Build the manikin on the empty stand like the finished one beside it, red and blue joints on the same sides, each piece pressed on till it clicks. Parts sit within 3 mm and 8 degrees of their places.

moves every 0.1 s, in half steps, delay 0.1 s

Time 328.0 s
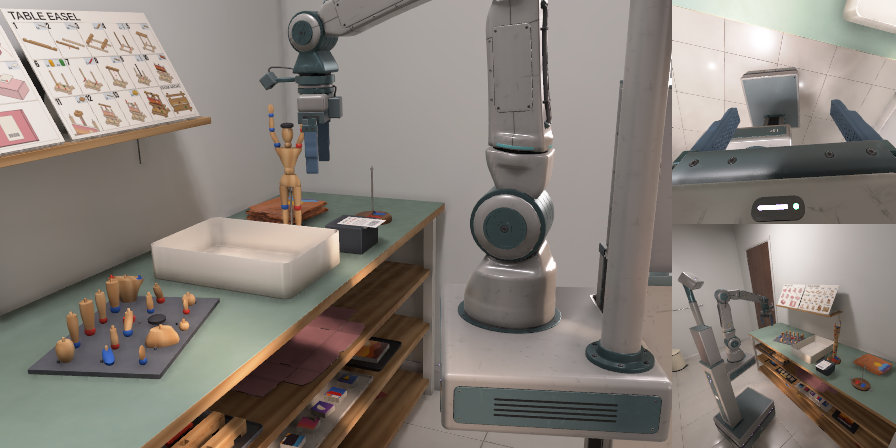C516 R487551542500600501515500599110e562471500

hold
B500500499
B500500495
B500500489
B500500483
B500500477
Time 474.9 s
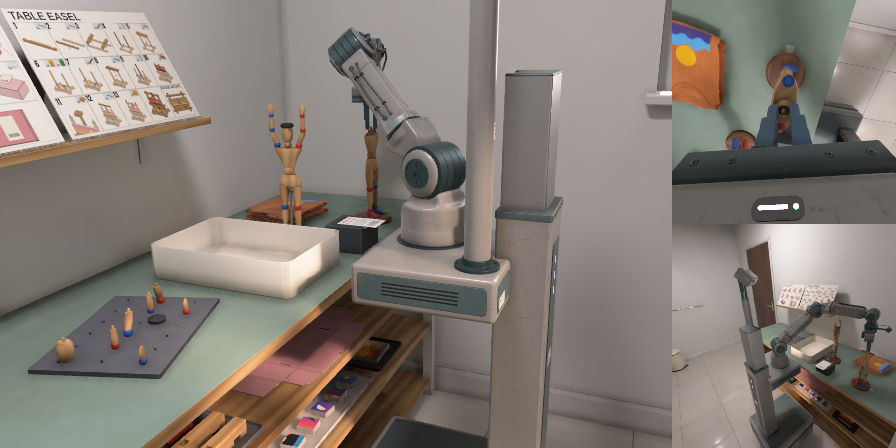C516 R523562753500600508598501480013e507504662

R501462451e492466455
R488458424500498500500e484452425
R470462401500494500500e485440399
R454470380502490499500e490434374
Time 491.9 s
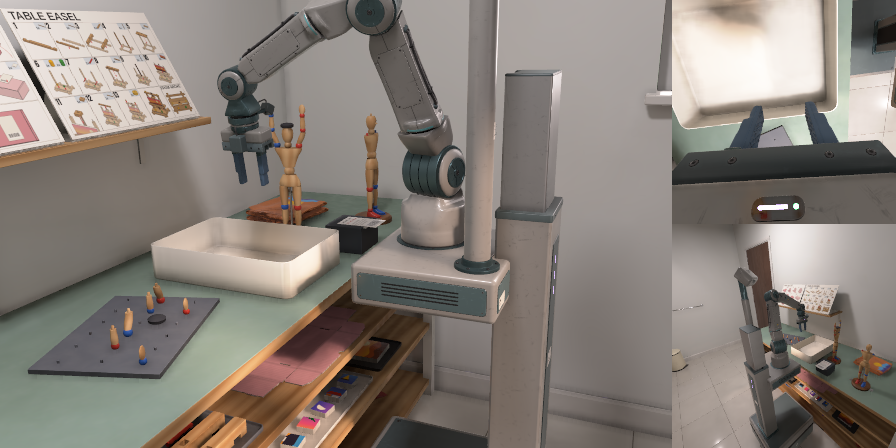C516 R445576617506599512588500453050e516480580

R420570403491494504500
R420570403491494504500
R421572405492494506500
R424574406492494506500
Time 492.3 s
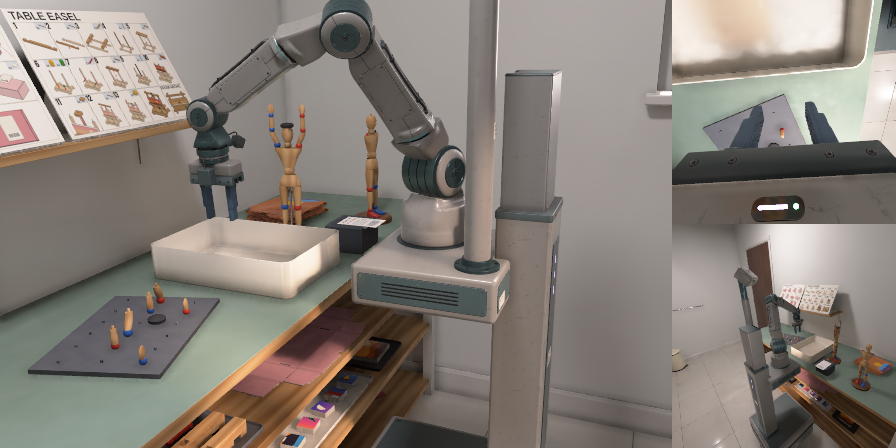C516 R429591597504600506590500457050e502490570

R425576408491496504500
R424578410493496503500e439576461
R423580413495496504500
R429578417
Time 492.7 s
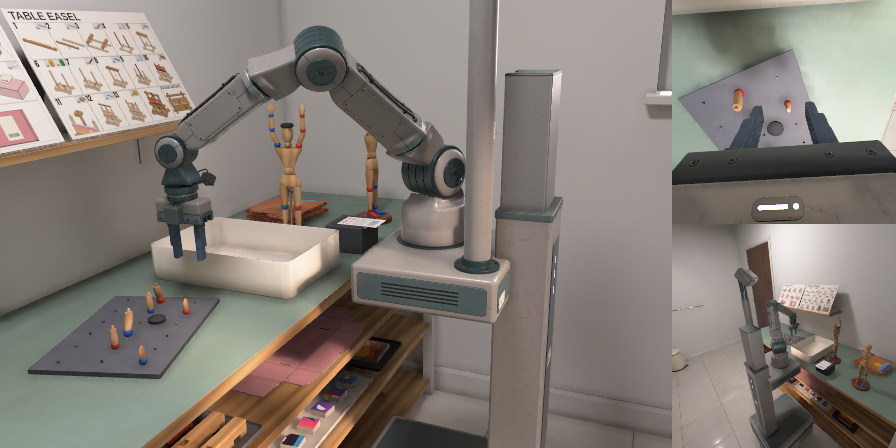C516 R413607578502600502591499459050e489504562

R437574428497498504500
R451566444
R462556458
R474542473
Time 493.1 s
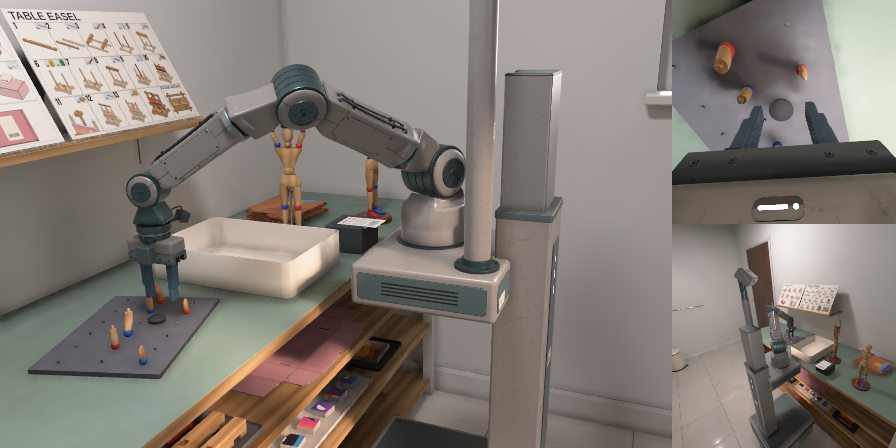C516 R401623564500600501592500460050e479521557

R485528487498500501500
R494514496
R499504498
hold
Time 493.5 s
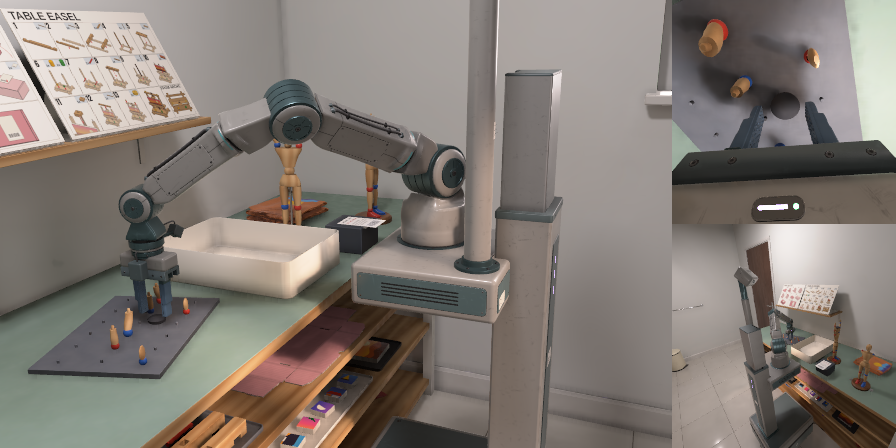C516 R399628562500600500592500460050e475527556

hold
hold
R501506502
R503514501
R504520500
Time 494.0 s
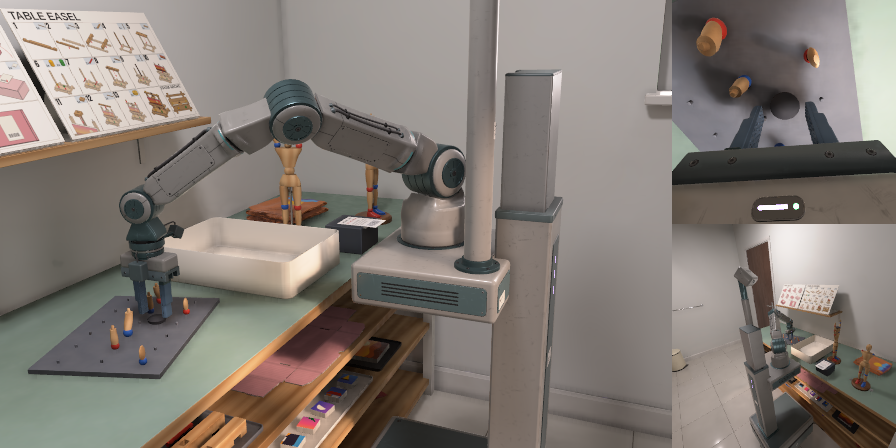C516 R399629561500600500592500460050e475527556

R503518501
R500512500
R498506501500500500460
R500502500500500500460
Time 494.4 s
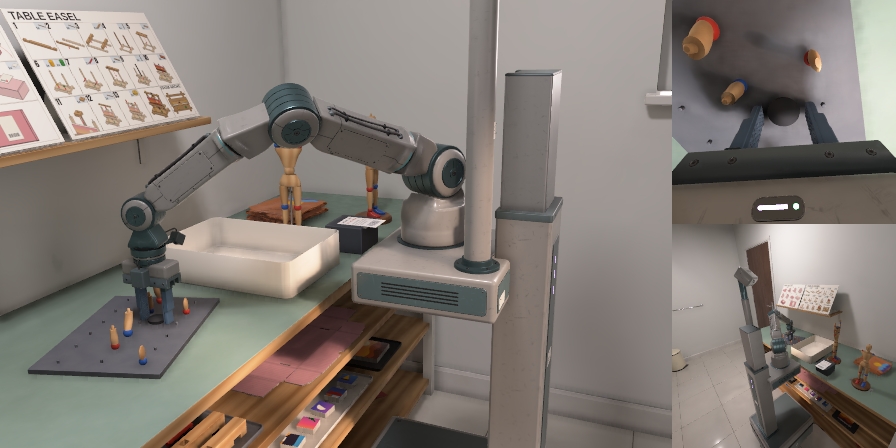C516 R399633561500600500592500460050e475529556

R501500502500500500460
hold
R500498500
R500492500
R501482502
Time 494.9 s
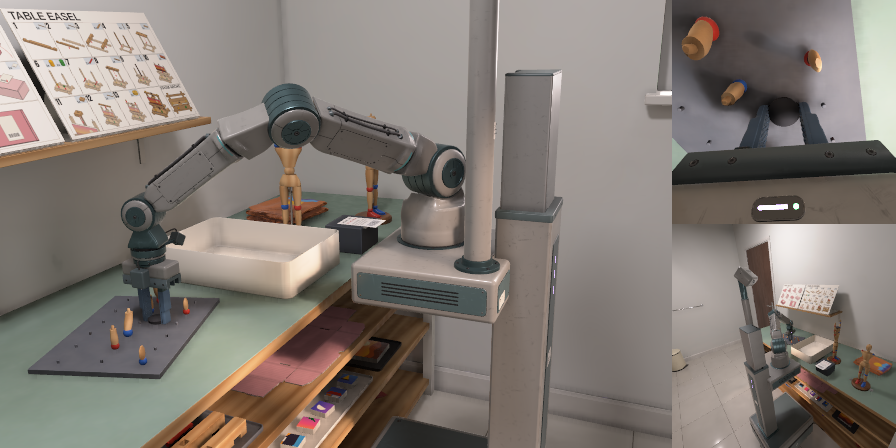C516 R399632561500600500592500460035e474529556

R507466510
R517452521
R532438538
R546430558
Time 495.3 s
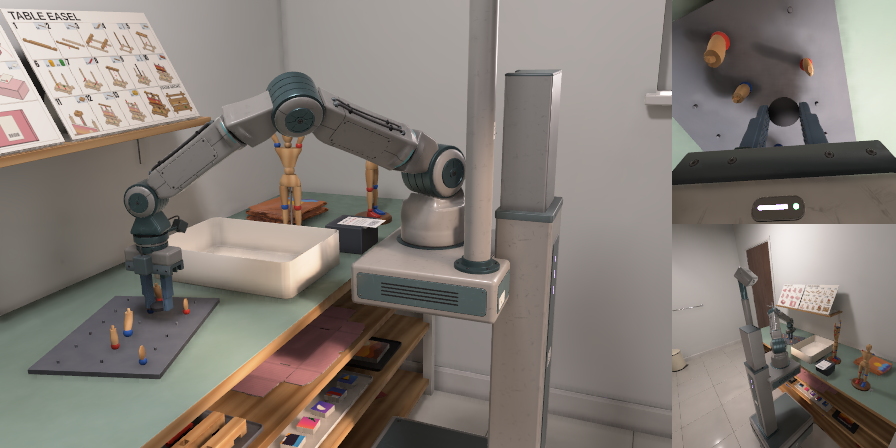C516 R401625564500600500592500460035e477524557

R559424576500498500500e545418525
R567420588
R572418594502498499500
R574420600502498499500
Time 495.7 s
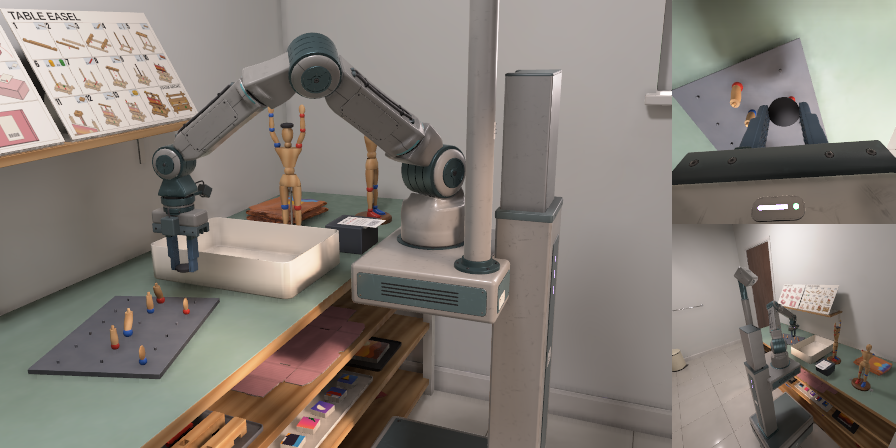C516 R414609580499600500592501461035e486507562

R576424603501496497500
R576426603501496497500
R574428604500496500500
R575430606500496500500
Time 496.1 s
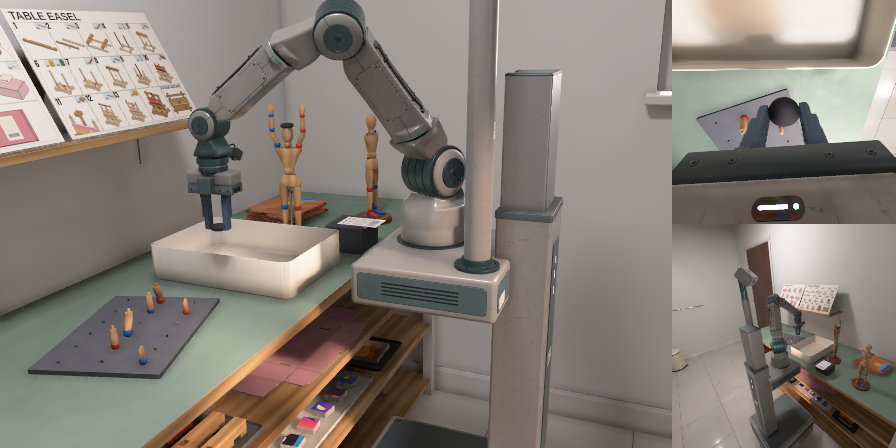C516 R430593602500600500593500464035e499490574

R576432608501494497500
R576432608501494497500e565458557
R577434609502496499500e567462557
R577436609502496499500e568468558
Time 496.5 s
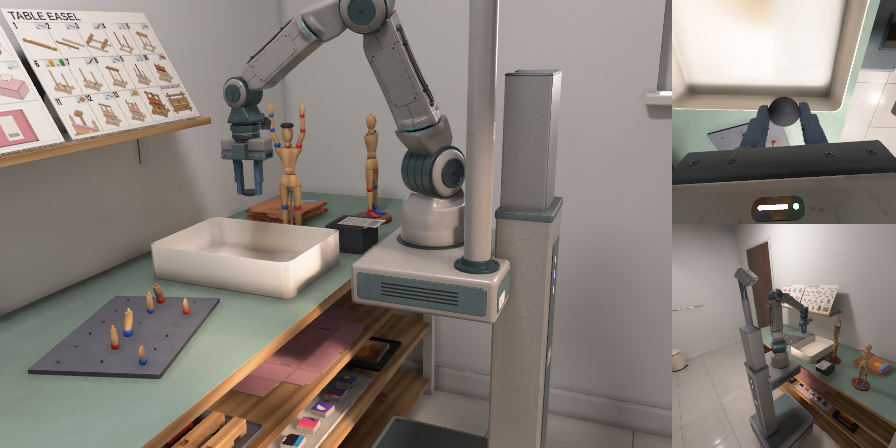C516 R446579624500600500594500467035e513479587

R578438611502496499500e566474559
R576440612500494500500
R576440612
R577442614501496497500
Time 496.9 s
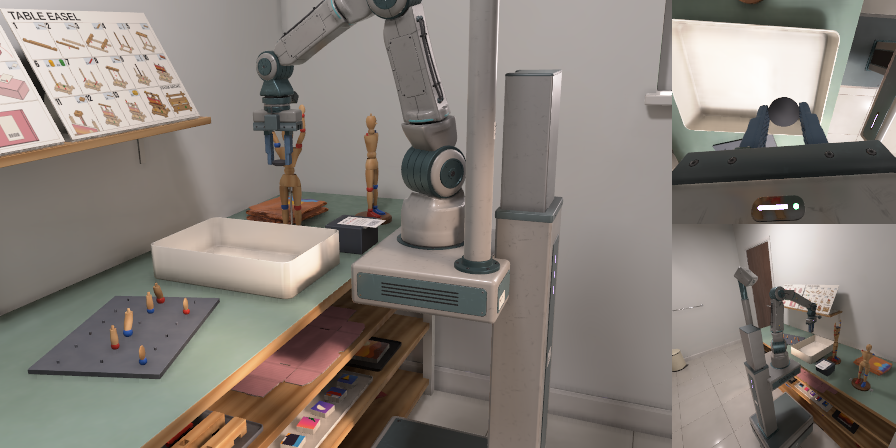C516 R463566647499600499596501471035e528473599

R577446614501494497500
R575450615
R574452617502496499500
R574454617502496499500
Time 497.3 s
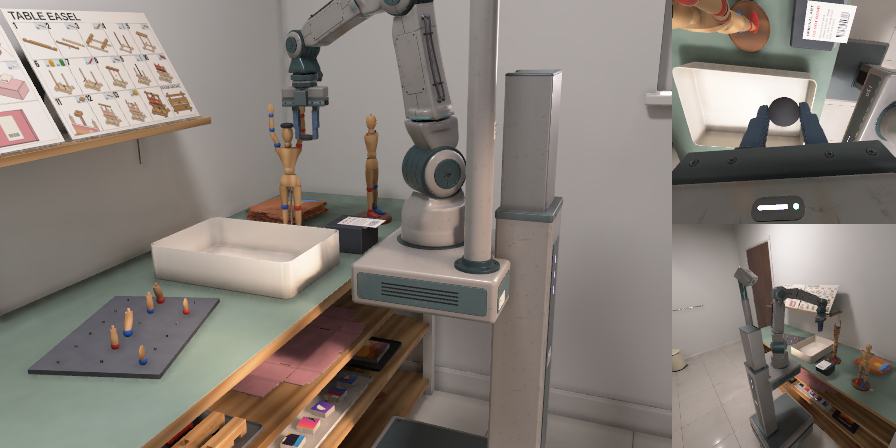C516 R479555671500600500596500473035e534472607

R574458617500494500500e437514517
R573462620500494500500
R572466623
R573470625502496499500
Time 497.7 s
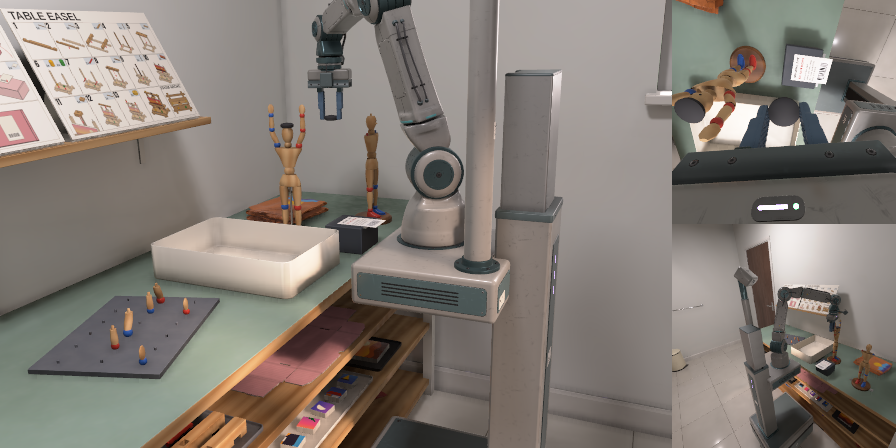C516 R494546695500600500597500477035e523475611

R574476626502496499500
R573482629500496500500
R569492631
R567502630500498500500e491562629
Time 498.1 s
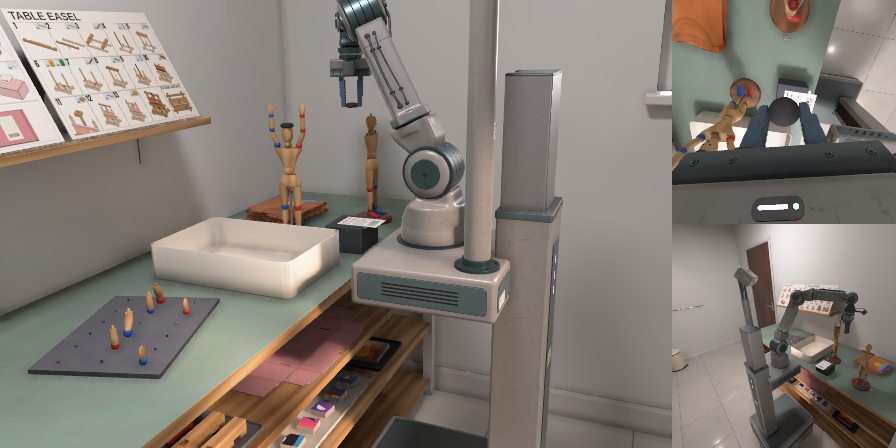C516 R509541722500600499598500480035e512483631

R557514619e503566621
R547524606503500501500e516564608
R534528586503500501500
R522526565
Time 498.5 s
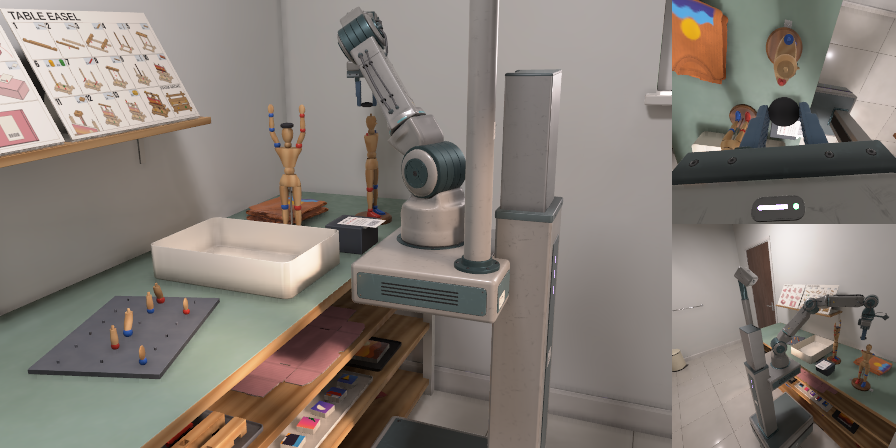C516 R521545746500600499598500481035e512496657

R510520540
R504514522
R503506510
hold
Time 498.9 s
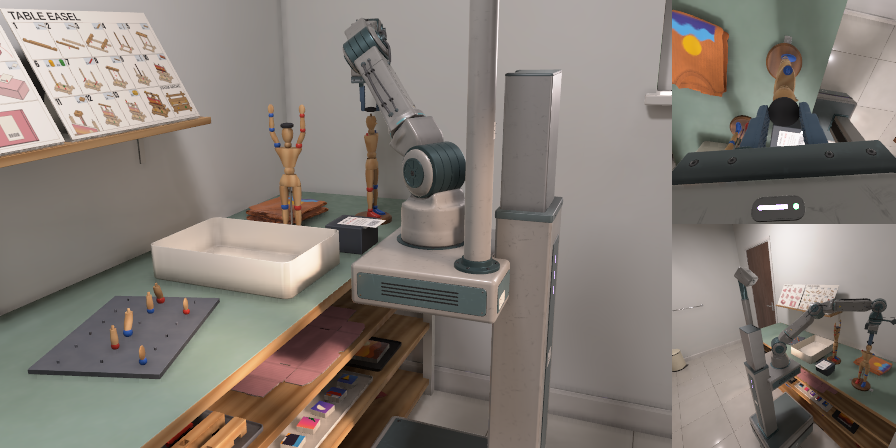C516 R523548754500600500598500481035e516503667

hold
hold
R501502497
R500504496
R500506496
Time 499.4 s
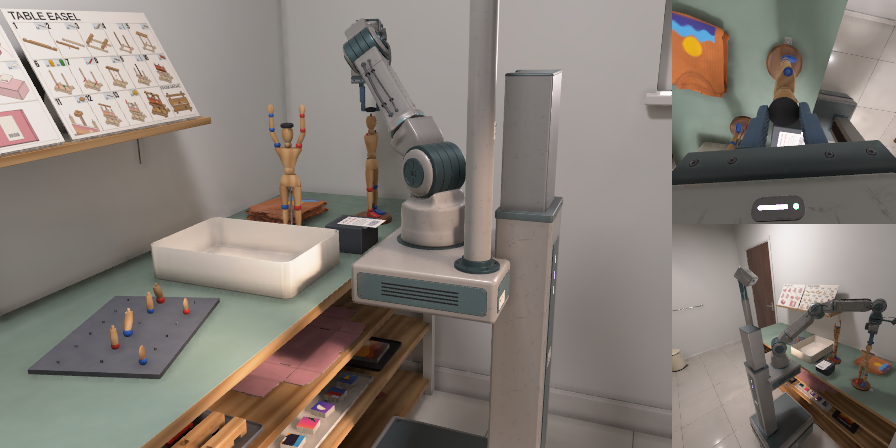C516 R523549754500600500598500481035e516504667

R499508498
R500512500
R500516500
R500520500
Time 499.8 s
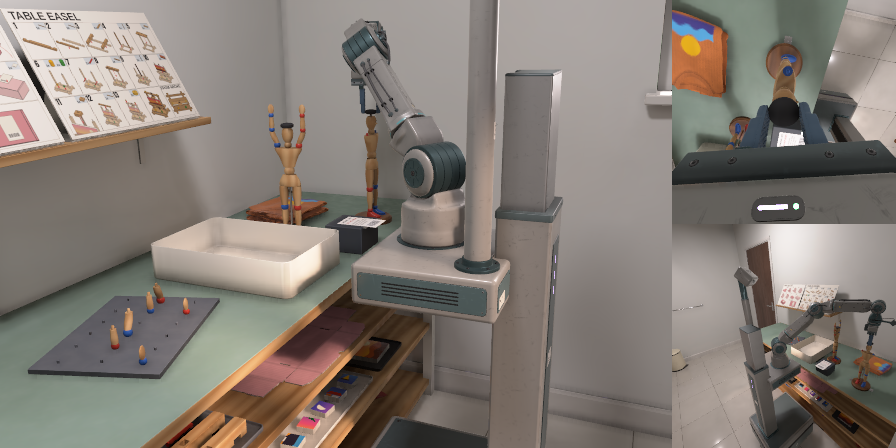C516 R523551753500600500598500481035e515503666

R500524500
R500526500
R498522501
R498510501
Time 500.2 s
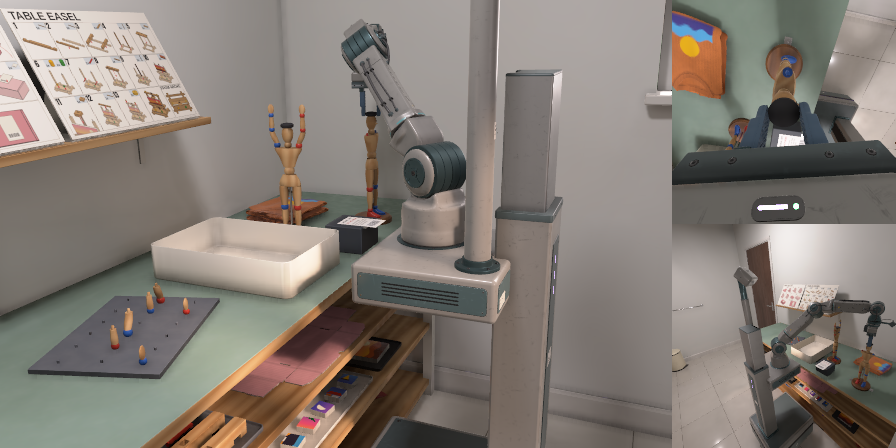C516 R523552753500600501598500481036e514503666

R498502501
R498500501
R500500500
hold
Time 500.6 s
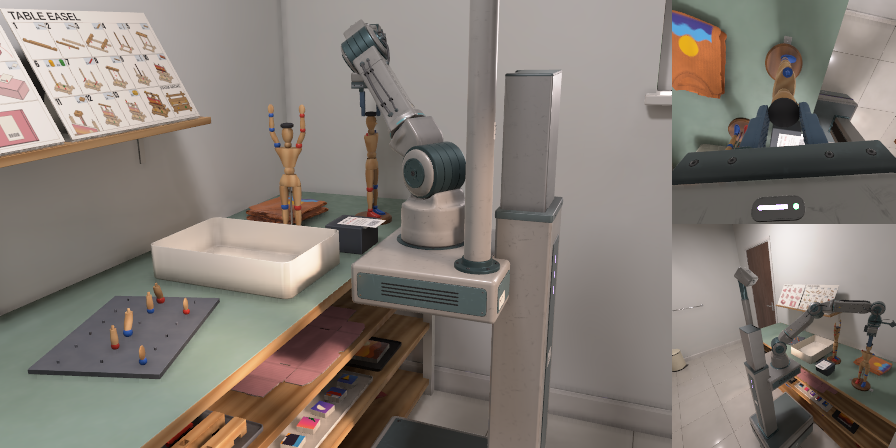C516 R523552753500600500598500481035e515503666

hold
R500500500500500500510
hold
hold
R500498500
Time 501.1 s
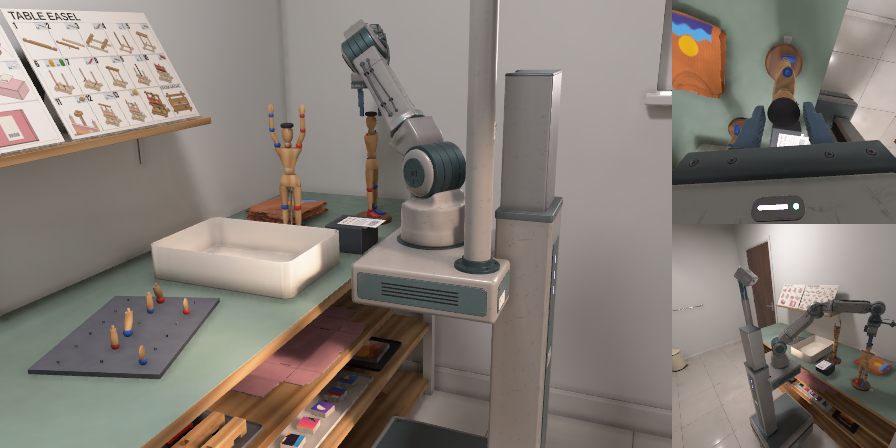C516 R523552753500600500598500481045e515503666

hold
R498492496
R497484490
R493470477
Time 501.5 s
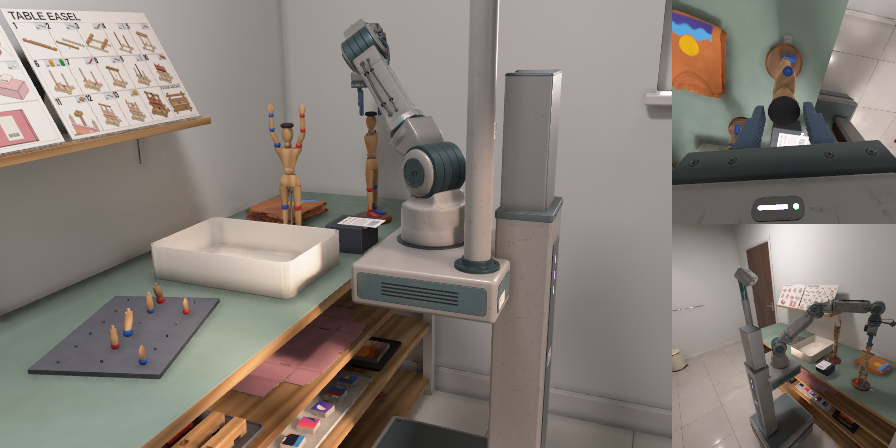C516 R523551753500600500598500481045e515503666

R490460460
R480450441
R472446423e482450422
R457448401e483442400
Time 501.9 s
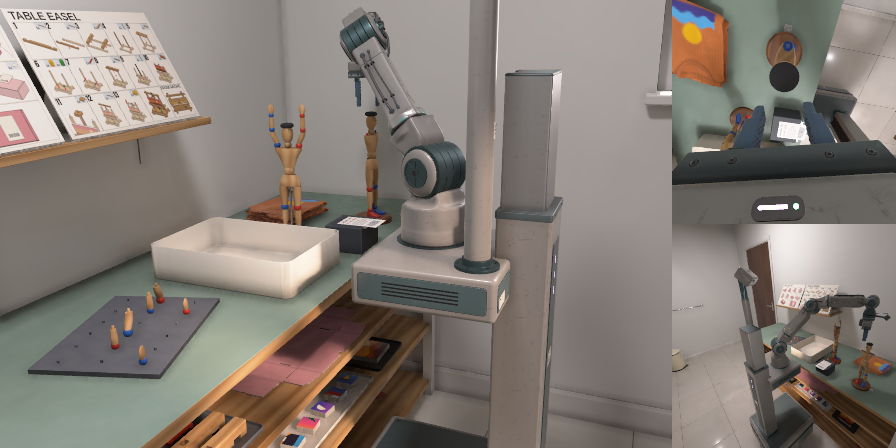C516 R520543743500600500598500481045e514497658

R447456386e491438384
R442468379e506440378
R437480377e521446381
R432492377500498500500e537454387
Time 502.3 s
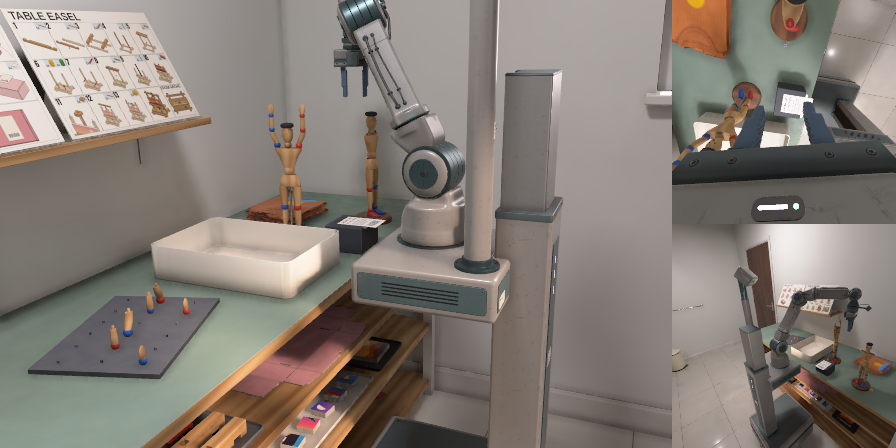C516 R509535720500600501598500481045e512484635

R430500378e554460399
R429508381
R428516382
R426522383497498499500
